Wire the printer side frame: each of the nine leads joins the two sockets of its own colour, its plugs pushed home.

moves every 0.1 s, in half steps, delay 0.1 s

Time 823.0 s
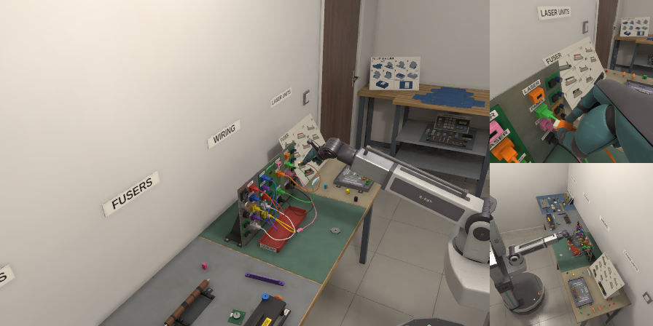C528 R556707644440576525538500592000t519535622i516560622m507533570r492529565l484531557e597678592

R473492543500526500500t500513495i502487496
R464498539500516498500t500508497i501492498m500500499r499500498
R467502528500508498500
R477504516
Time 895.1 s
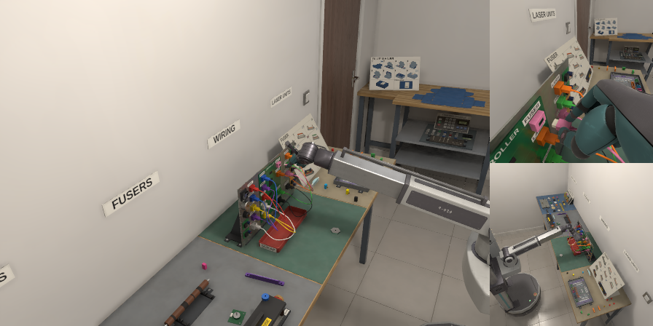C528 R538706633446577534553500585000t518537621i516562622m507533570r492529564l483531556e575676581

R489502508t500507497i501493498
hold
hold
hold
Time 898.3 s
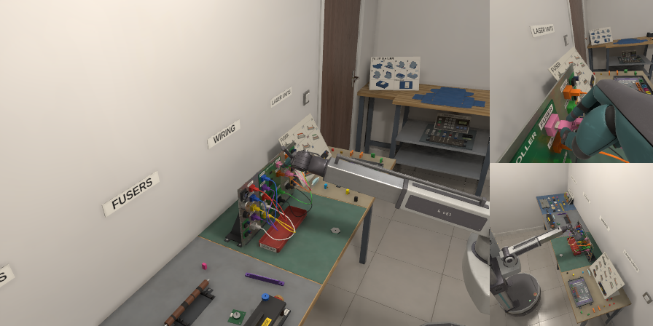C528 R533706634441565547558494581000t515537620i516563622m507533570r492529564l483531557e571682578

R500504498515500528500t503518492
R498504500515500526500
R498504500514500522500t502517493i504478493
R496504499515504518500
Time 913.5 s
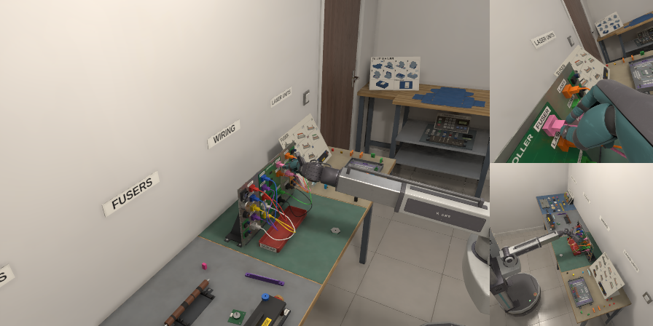C528 R535708633422542547553503585000t515541623i516561622m506537587r491531578l482532570e583693575

R493500507t500502499i499504501
Rt501503498i499507501
R493502505t501512496i500497499m500499498r500499498l501500499
Rt502514496i501493499m500498496r500499496l501499497
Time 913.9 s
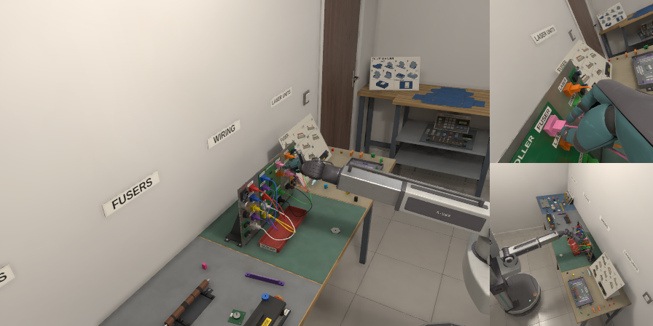C528 R535707634421542544551506586000t514541622i515565623m506537586r491531578l482532570e584692577

Rt502514495i501491498m500498496l501499496
Rt502511496i501496499m501498496r500499496l501499496
R493502507500496502500m501498496r500499496
R494502509498494502500t502511496i501496499r500499496l501500498
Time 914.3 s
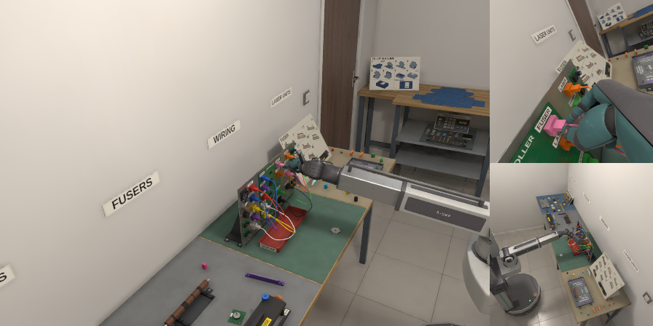C528 R535707634420542544551506586000t514543622i516562622m506537584r492530574l483531566e584692577

R491502508498502500500t502512496i501494499m500498496r500499496l501500498
R489502506498510500500t502513495i501493499r500499496l501500498
Rt502514494i501492498m500498496r500499496l501500498
R492502510500496500500t503516494i501491498r500500496l501500498
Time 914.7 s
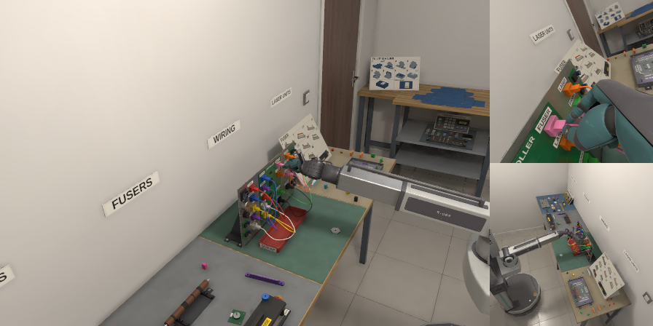C528 R535707634421542545552508585000t514544622i516561622m506538582r492529571l483531562e583691577

Rt503517493i502489497m501499496l501500498
Rt504518493i502488497r500500496l500500498
Rt504520492i502487496m500499496r500500496l500500498
hold
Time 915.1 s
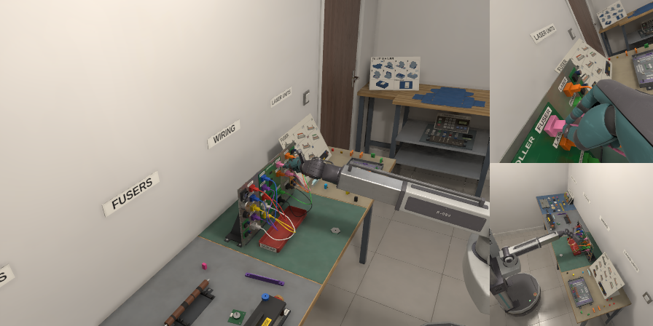C528 R535707634420542543551508586000t514545622i516558621m506538581r492529567l483531559e584691578

R492502510500498502500t503520492i502488496m500499496r500500497l501500499
R492502512498494502500
R490504512498494500500
R488504510498502500500
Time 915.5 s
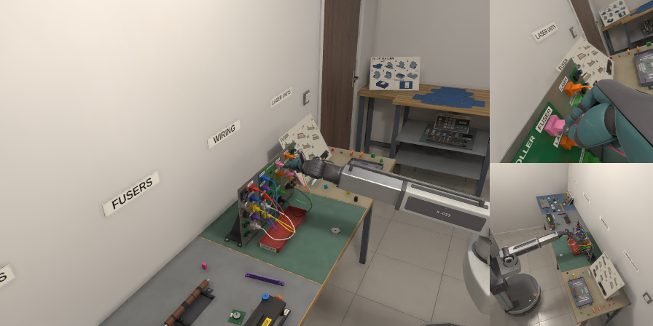C528 R535707634419542541548509587000t513546622i516557621m506539580r492529565l483531557e585691578

R485506509498510500500
R486506511500506500500
R488506512500496502500
hold
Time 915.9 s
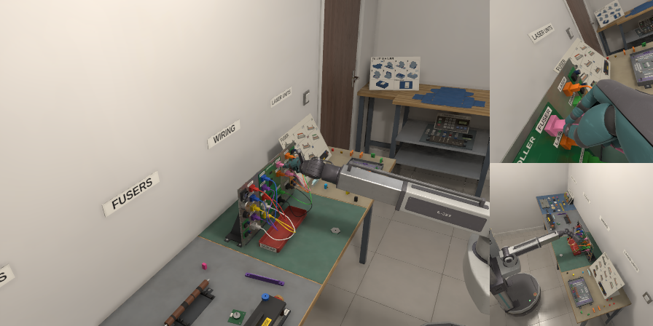C528 R535707634420542544551509585000t513546622i516558621m506539579r492529565l483531557e583691578

hold
R491504508m500499498r499500498
R495504505t503510495i501493498m500498500r499500501l500500502
R496502503t502493499i500503501m500498504r499501506l500501508
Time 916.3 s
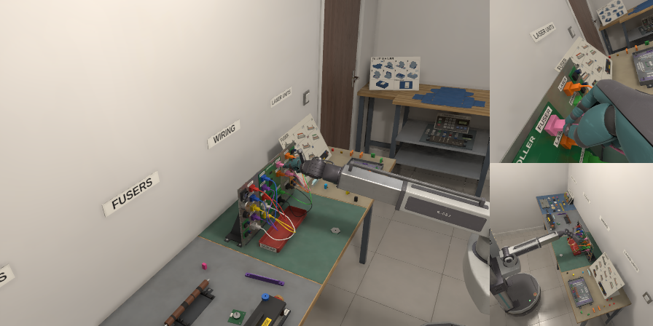C528 R535707634419541542550510586000t513546622i516558621m506539580r492529565l483530557e585691578

R498500502t502482500i499510502r500500509l500500509
R498500500t501481500i498512502m500498506r499502510l500502510
R498500500t501483500i498513502m500499504
R504494499t500493500i499510501m500499503r500502504l500502505
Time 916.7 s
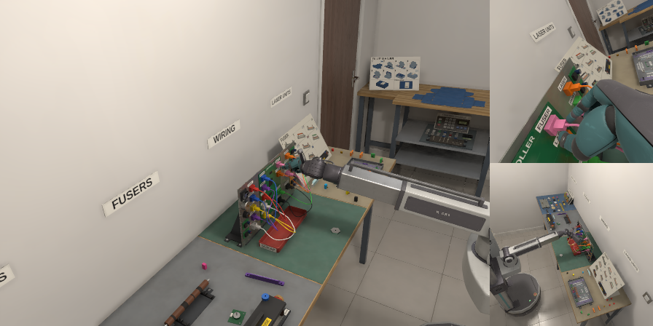C528 R535707634419541542550510586010t515527622i515568623m506537586r491530577l482532568e585691577

R511486494t500499500i500502500r500501501
R518478489i500498500
R518476489l500500501
R515480491t500501500
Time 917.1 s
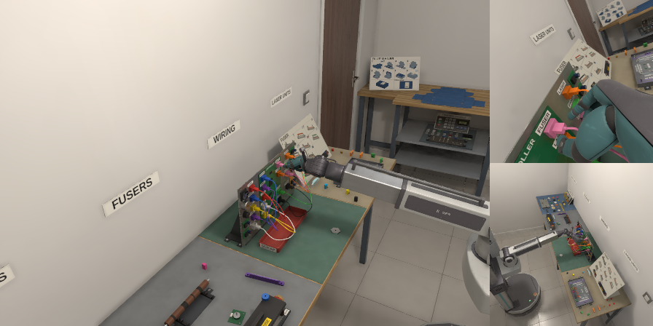C528 R538704632419541542550510586012t515526622i515570623m506536587r491532579l482532570e587689576

R509486496
R504494499
hold
hold
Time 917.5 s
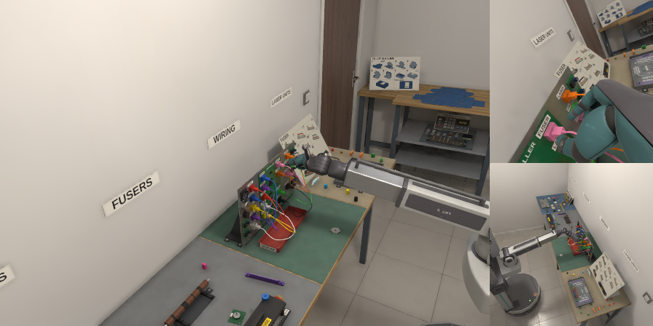C528 R539701631419541542550510586011t515526622i515569623m506536587r491532579l482532570e590686575

R508496490499498496500t500497500i500503500
R519492480498494490500t500494500i500506500
R532488466497488484500t500494500
R541486454496484480500
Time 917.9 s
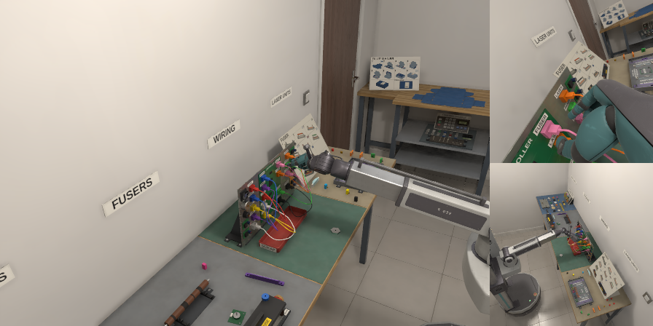C528 R543700626420547538546507588018t515522622i515573623m506536587r491532579l482532570e594683572

R543488446496480478500
R540496440498476478500
R533502437498474480500
R529508438498472480500
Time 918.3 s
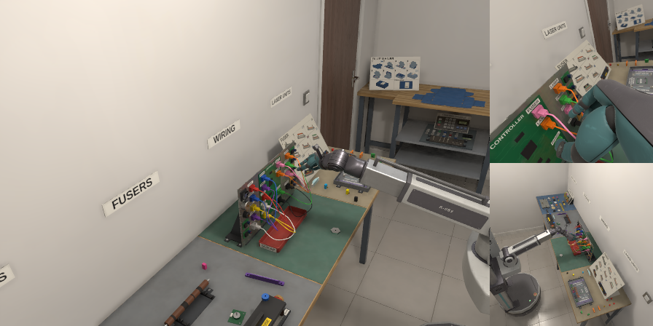C528 R551699614423559526534503594020t515520622i515574623m506536587r491532579l482532570e603679566

R526512440498472480500
R522516441499470482500
R514524443499470484500
R508530446499470484500
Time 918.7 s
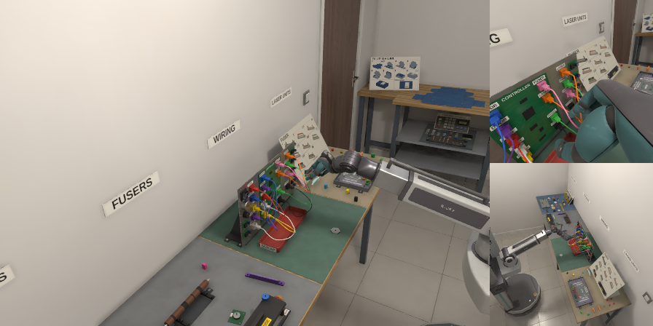C528 R557703598429570507510500599020t515520622i515574623m506536587r491532579l482532570e615678558

R500538453499472486500
R495540462500476488500
R494532477501482492500
R496520487499488496500
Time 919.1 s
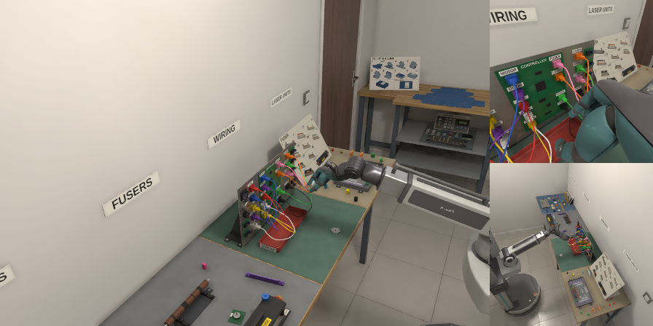C528 R557711589435576496492499600020t515520622i515574623m506536587r491532579l482532570e617682555

R497510496
hold
hold
hold
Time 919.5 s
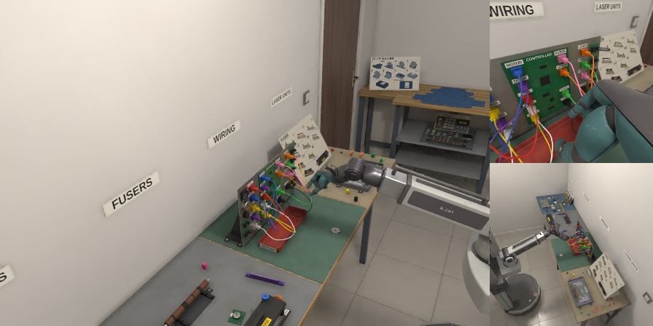C528 R557712588436576494490500600020t515520622i515574623m506536587r491532579l482532570e617683555

hold
hold
hold
hold
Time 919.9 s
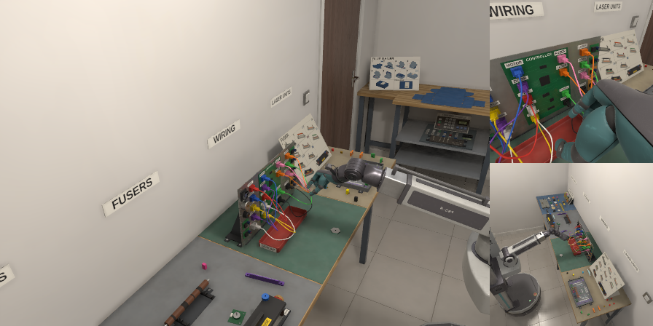C528 R557712588436576494490500600020t515520622i515574623m506536587r491532579l482532570e617683555

hold
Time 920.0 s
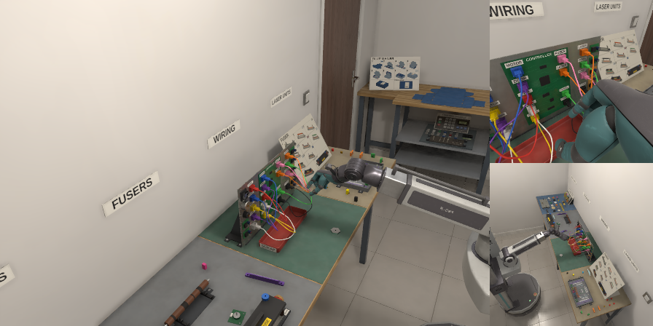C528 R557712588436576494490500600020t515520622i515574623m506536587r491532579l482532570e617683555

hold
hold
hold
hold
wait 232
done
